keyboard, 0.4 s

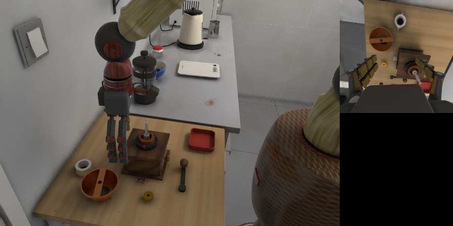R -106 467 510, -1 100 0, 1 0 100, 116. Camera 608, 3 58 81, 100 -4 0

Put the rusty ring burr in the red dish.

> d48 r22 w52 e7
